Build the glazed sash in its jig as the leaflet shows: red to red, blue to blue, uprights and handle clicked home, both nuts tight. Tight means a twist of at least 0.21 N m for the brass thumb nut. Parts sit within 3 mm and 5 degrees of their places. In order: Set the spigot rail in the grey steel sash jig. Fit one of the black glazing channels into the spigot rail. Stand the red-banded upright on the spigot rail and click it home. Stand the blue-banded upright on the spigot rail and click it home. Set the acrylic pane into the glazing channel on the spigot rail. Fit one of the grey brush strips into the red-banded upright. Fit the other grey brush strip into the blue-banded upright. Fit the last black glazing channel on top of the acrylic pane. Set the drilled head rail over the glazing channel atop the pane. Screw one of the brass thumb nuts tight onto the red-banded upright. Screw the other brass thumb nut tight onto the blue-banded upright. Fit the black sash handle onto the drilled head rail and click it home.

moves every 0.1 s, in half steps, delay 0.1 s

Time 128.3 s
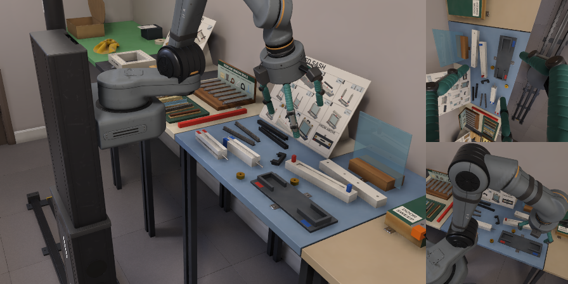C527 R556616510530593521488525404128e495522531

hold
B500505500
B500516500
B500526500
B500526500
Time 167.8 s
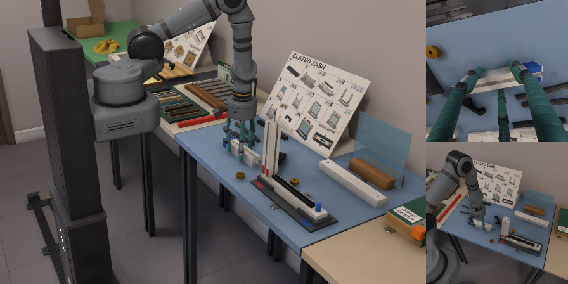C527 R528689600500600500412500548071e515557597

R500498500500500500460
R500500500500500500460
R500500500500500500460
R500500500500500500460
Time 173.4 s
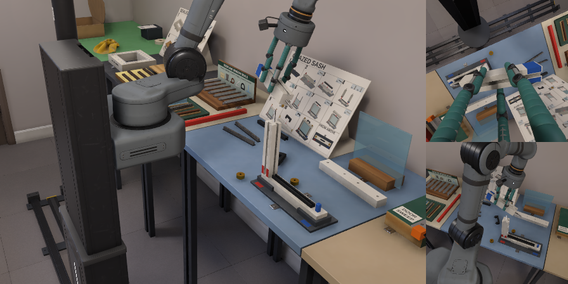C527 R547612563468594513433468567051e511525547

R505506470519544552500
R508508469519544552500
R508510467521542551500
R508512467521542551500
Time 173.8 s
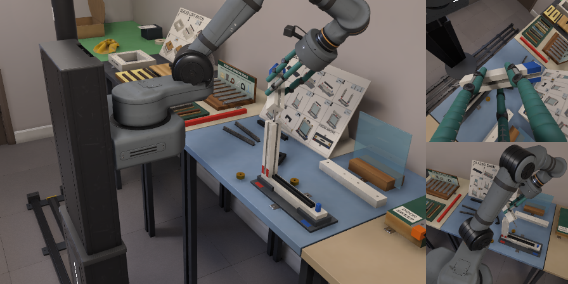C527 R548614557443572540476439576051e534534533

R510514465521542553500
R515516464521542553500
R517516462521542553500
R517516461521540553500
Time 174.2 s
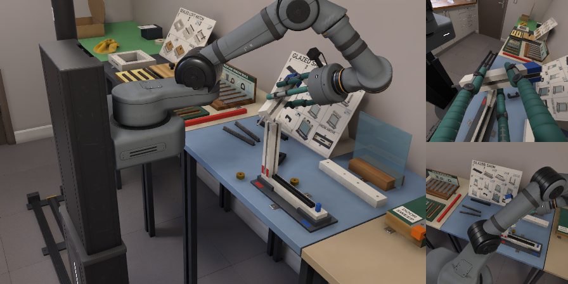C527 R551617549438538568526428564051e551549513

R518516459521540553500
R518518459521538553500
R520520459520538555500
R522520459520538555500
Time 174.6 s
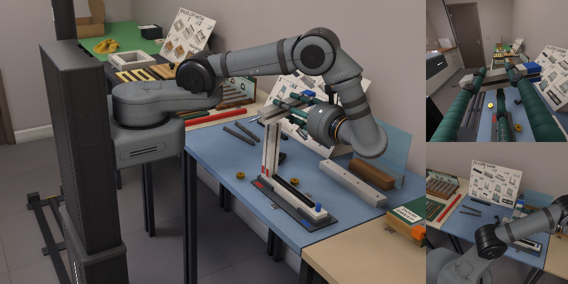C527 R555621540453502588570440539051e559568492

R524520458518536554500
R524522456518536556500
R525524454518536556500
R525526454518536556500
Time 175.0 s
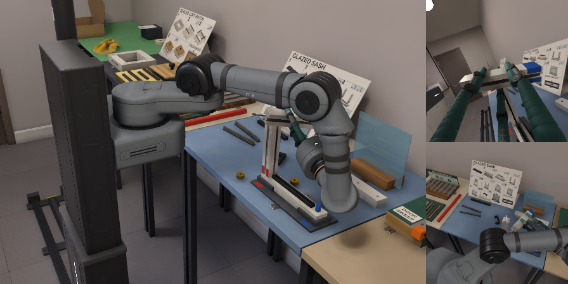C527 R560626531485474595596473508051e557587474

R526526456518536556500
R526528456518536556500e437544454
R525532454516534556500
R524534456516534558500
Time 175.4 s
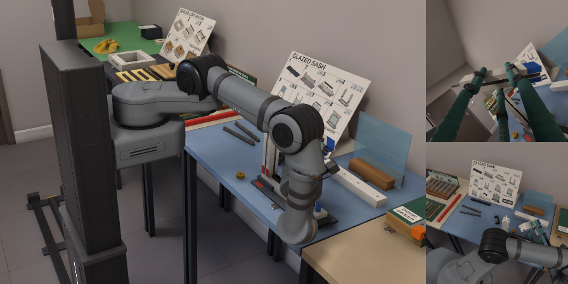C527 R566632520525462589597517480051e546600461

R527536454516534558500
R527538454516534558500
R524542458516534558500
R522544459515534560500
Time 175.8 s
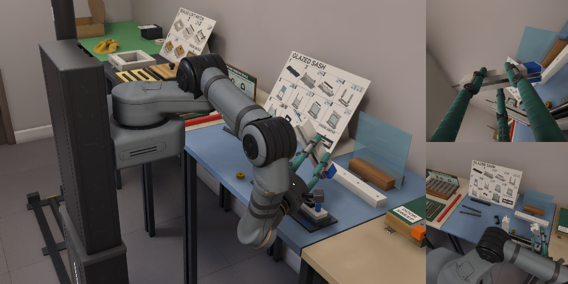C527 R572640511562471573572558462051e531604452

R519544465514534555500
R513544472511530549500
R509536483507522538500
R506524491505514525500
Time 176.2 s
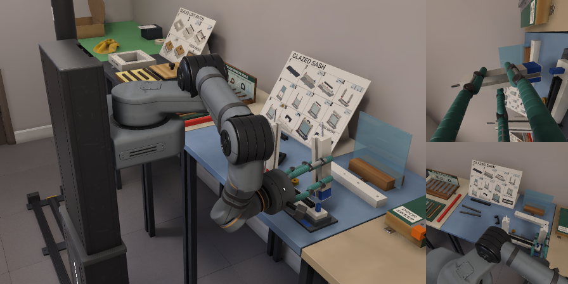C527 R575650504585493552533584457051e519600447

R503512496502506513500
hold
R500500500500500500500
hold
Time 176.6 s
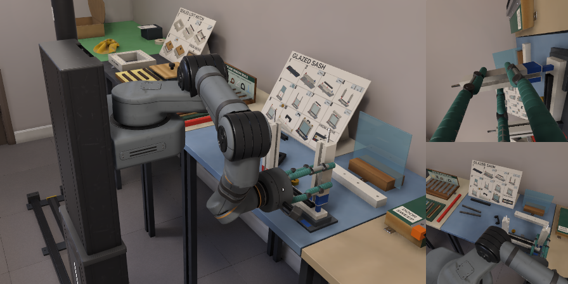C527 R576653503587500548524587456051e518598446

hold
R500502500
R500508500500500498500
R500510502
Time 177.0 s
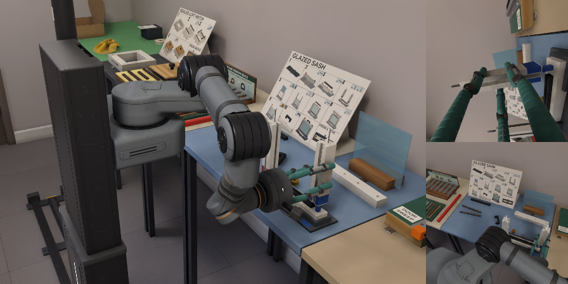C527 R576653503588500548524587457051e518598446

R500510502
R500510500
R500510500
R500510500
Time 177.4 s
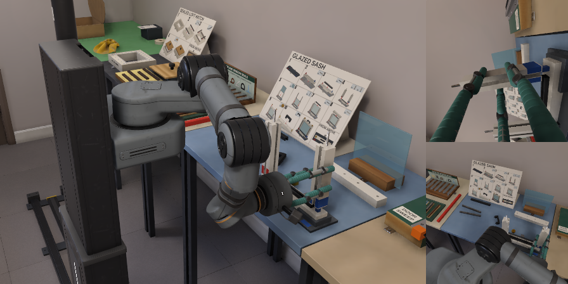C527 R576655503588499548525587457051e518601447

R500510500
R500510500
R500510500
R500510500
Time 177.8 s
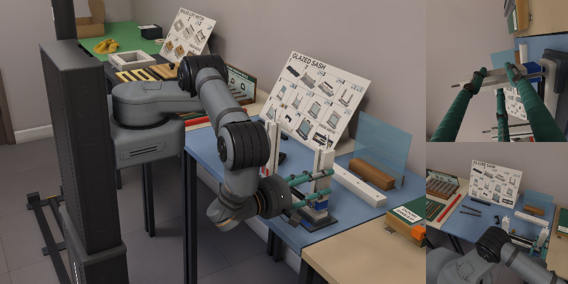C527 R576658503588499548525587457051e518603447

R500510500
R500510500
R500510500
R500510500
